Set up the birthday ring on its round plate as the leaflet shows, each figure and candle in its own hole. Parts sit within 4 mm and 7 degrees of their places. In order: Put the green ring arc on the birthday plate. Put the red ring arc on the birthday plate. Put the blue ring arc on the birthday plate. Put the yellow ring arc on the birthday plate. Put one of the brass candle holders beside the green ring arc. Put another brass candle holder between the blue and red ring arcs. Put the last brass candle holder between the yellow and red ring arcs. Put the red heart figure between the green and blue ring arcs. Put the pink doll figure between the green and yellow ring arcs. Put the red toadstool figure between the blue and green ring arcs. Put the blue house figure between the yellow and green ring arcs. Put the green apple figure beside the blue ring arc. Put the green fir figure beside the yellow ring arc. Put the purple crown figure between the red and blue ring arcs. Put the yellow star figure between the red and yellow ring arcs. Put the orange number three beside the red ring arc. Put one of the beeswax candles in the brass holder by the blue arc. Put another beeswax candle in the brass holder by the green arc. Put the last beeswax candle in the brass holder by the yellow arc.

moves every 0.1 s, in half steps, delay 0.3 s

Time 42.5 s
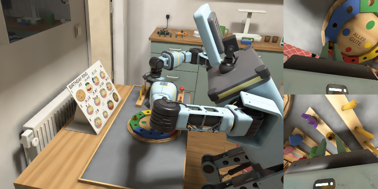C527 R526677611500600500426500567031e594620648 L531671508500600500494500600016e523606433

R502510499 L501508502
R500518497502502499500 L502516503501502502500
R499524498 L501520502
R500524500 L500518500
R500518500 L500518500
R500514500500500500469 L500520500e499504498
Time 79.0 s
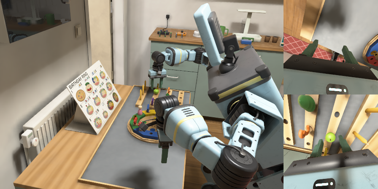C527 R530674628501600500405501469051e603621651 L525656441500600500495500600080e565612376

R500510500501502502460
R500504500501500502460
R500500500500500500464
R500498500
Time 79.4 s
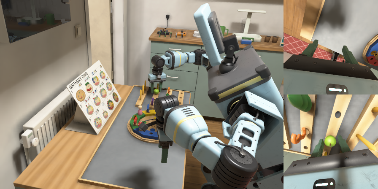C527 R530681628501600500405501470040e603623651 L525656441500600500495500600080e565612376

R500486500
R500466500e501482502
R500440493
R499420476
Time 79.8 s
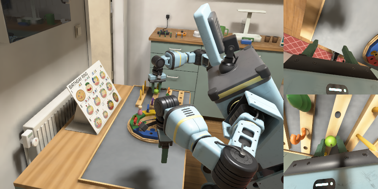C527 R530681628500600501405501470035e603623651 L525656441500600500495500600080e565612376

R495418439
R490430403
R487456378e436478470
R486480366499498498500e427482462
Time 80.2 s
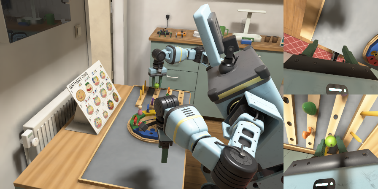C527 R530669626500600500404500470035e602619651 L525656441500600500495500600080e565612376

R486496364e420490452
R486502364e420490445
R486506364
R485506362
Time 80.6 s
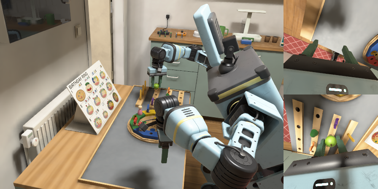C527 R526658598500600501405501470035e589614645 L525656441500600500495500600080e565613376

R486506364
R484504365e426494410
R486506364e431490400
R487506365e439492394
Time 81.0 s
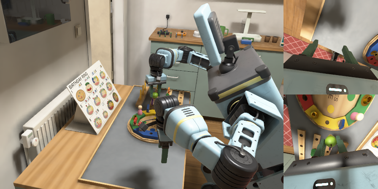C527 R524659572501600501405501470035e571613631 L525656441500600500495500600080e565612376

R487504365e447496388
R486506366e455498382
R485516369
R486524381
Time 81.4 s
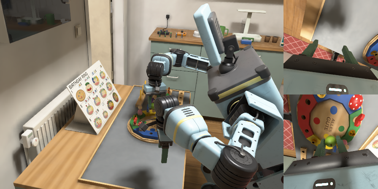C527 R520661538501600501405501470035e556612610 L525656441500600500495500600080e565612376

R492534419
R495540459498498501500
R496528488
hold
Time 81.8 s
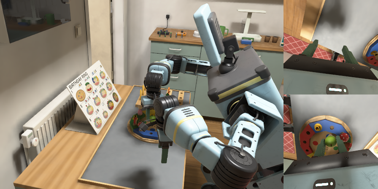C527 R517664514501600501405501470035e548613584 L525656441500600500495500600080e565612376

hold
hold
hold
hold
R500500503
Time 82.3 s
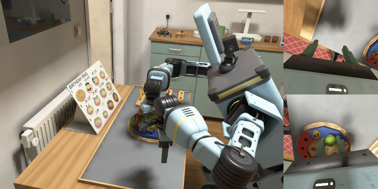C527 R517669508500600500405500469035e547616579 L525656441500600500495500600080e565612376

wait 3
R500508500500502500500
R500514500500504500500
R500516500
R500518500
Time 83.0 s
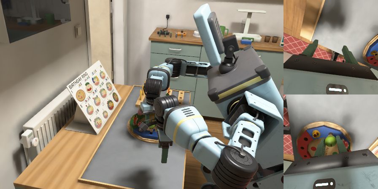C527 R516669509500600500405500469035e547616580 L525656441500600500495500600080e565612376

R500520500
R500520500e500504500
R501524502
R501516502
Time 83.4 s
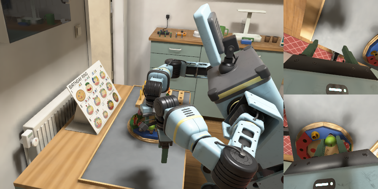C527 R516673509500600500404500470035e547618580 L525656441500600500495500600080e565612376

hold
hold
hold
R501504502500500500511
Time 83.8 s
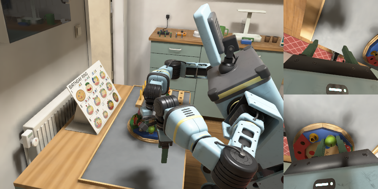C527 R516676509500600500404500470035e547620580 L525656441500600500495500600080e565612376

hold
hold
hold
R500486500
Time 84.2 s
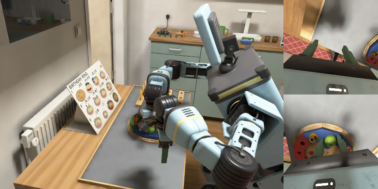C527 R516676509499600500404499470040e547620580 L525656441500600500495500600080e565612376

R500468500
R501442502
R502418506500502500500
R510422530500506500500e506456528
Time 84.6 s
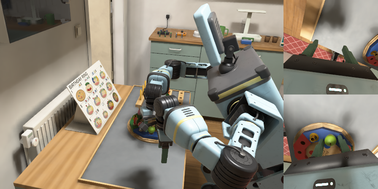C527 R516675509500600500404500470046e547619580 L525656441500600500495500600080e565612376

R520450567502510499500e514466569
R529480600502512499500
R535500618500516500500
R537512624499518498500
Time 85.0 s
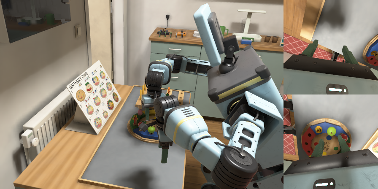C527 R518660513499600500404499473046e548612583 L525656441500600500495500600080e565612376

R539516626499520498500e554510620
R539516626502522499503
R539516626502522499500
R539516626502522499500
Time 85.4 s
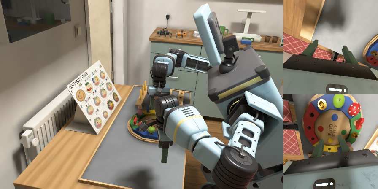C527 R526660538499600499401499485046e554612606 L525656441500600500495500600080e565612376

R539514626502522499500e590510595
R537514624500520497500e600504588
R537514624499518498500
R538514621500518500500
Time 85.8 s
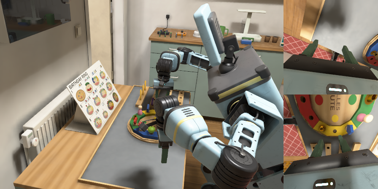C527 R534663566499600500400499502049e570614630 L525656441500600500495500600080e565612376

R537514617502516499500
R528510599502512499500
R521508572502508499500
R513506540502504499500
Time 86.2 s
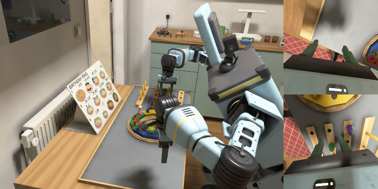C527 R543666592500600499401500516049e593617647 L525656441500600500495500600080e565612376

R505502516
R501500504
hold
hold
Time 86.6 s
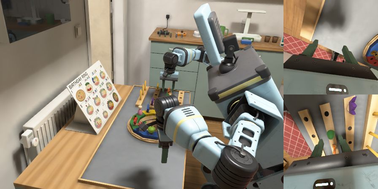C527 R547667606500600500402500521049e607618653 L525656441500600500495500600080e565612376

R499522498500502500500
R497544500
R498560501
R500560500e500512500
R500548500
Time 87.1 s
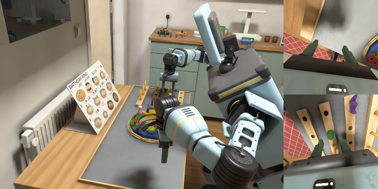C527 R547671606501600500402500522049e607619653 L525656441500600500495500600080e565612376

R500530500500500500460
R500516500500500500460
R500504500501500502460
R500502500500500500490
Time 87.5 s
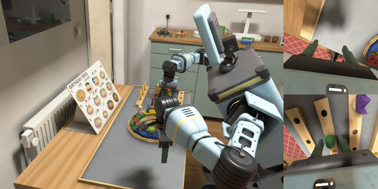C527 R546681606501600500402501522049e607622653 L525656441500600500495500600080e565612376

R500498500500500500490
R500486500500500500490
R499470498500500500490
R499448496
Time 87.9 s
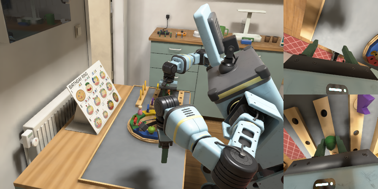C527 R547683606501600500402501521034e607623653 L525656441500600500495500600080e565612376

R494436485
R479448451
R463470413e413484467
R453492390e395486453
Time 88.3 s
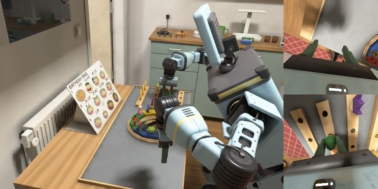C527 R546675605500600500402500522034e607621653 L525656441500600500495500600080e565612376

R449504381
R452510381498498501500
R455510389
R466506413
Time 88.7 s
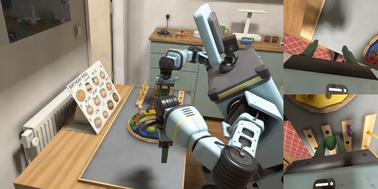C527 R539669589501600501402500522034e591618646 L525656441500600500495500600080e565612376

R476504441e457496459
R489502471
hold
hold
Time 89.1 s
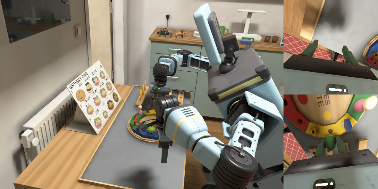C527 R529671565500600500402500521034e571619631 L525656441500600500495500600080e565612376

hold
R500508500500502500500
R500516500
R500520500
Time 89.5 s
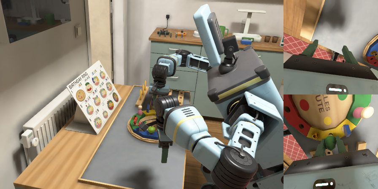C527 R528671563500600500402500521034e568618628 L525656441500600500495500600080e565613376

R500518500
R500518500
R500520500
R500518500
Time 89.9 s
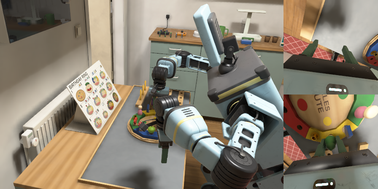C527 R528675563500600500402500522034e568620629 L525656441500600500495500600080e565613376

R500514500
hold
hold
R500504500500500500511
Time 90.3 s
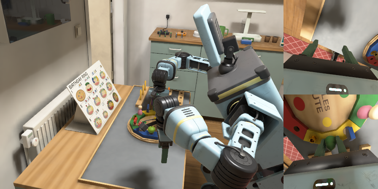C527 R528678562500600500402500522034e568622629 L525656441500600500495500600080e565613376

hold
hold
hold
R500490500
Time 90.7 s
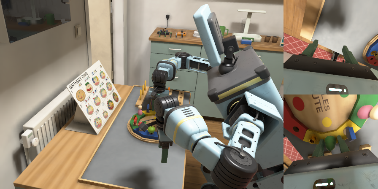C527 R528679562500600500402500522045e568622629 L525656441500600500495500600080e565613376

R500472500
R500448503
R500430503
R495432521500500500497
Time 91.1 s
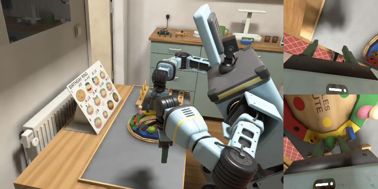C527 R528678562500600500402500522045e568622629 L525656441500600500495500600080e565613376

R488452551e525474524
R480472584500500500482e541482539
R475484608e552492546
R477504604
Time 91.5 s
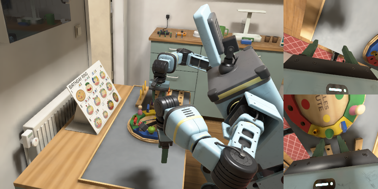C527 R528664566500600500402500522042e569616629 L525656441500600500495500600080e565613376

R482528586
R487544557
R493548525
R498536504500498500500
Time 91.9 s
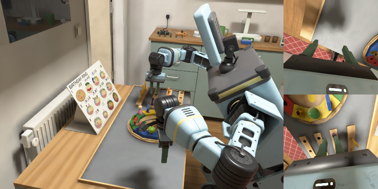C527 R523663587500600500402500522024e579615638 L525656441500600500495500600080e565612376

hold
R500502500
hold
hold
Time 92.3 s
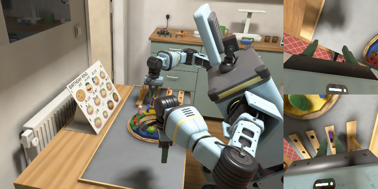C527 R522671592500600500402500521024e582619641 L525656441500600500495500600080e565612376

hold
hold
hold
R499500498
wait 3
R502514499
R500530500502502499500
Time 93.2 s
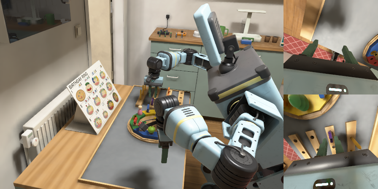C527 R522671592500600500402500521024e582619641 L525656441500600500495500600080e565612376

R500540500
R500540500
R500532500
R500520500500500500476e501502502
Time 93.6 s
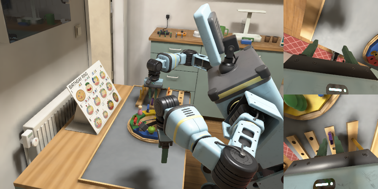C527 R522675592501600501402500522024e581621640 L525656441500600500495500600080e565612376

R500510500
hold
hold
R500498500
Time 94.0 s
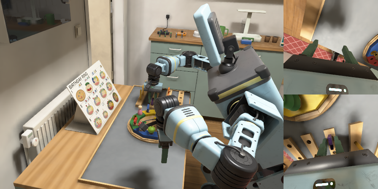C527 R522681592501600501402501522017e581623640 L525656441500600500495500600080e565612376

R500486500
R500468500
R500442497
R504422489
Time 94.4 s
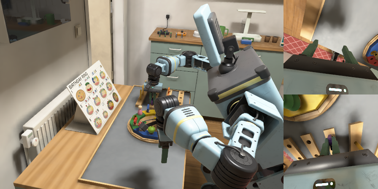C527 R522681592501600501402501522009e581623640 L525656441500600500495500600080e565612376

R511408462e487458490
R520408430e472454476
R528428400e456460461
R535456382e449472451
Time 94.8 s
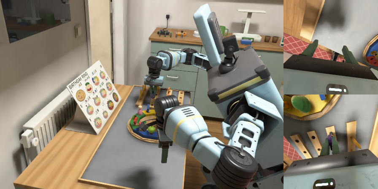C527 R522667590500600500402500522009e581619640 L525656441500600500495500600080e565612376

R537476375e446478443
R536486374e442482431
R536496371e441486424
R536498371e442486411
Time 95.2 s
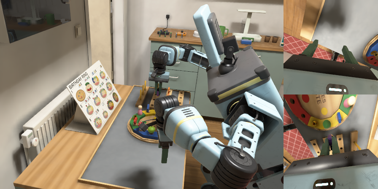C527 R529654568500600501402500522009e572611632 L525656441500600500495500600080e565613376

R538508373e447492408
R537520375498498501500e452498401
R531548390e461512410
R524572415
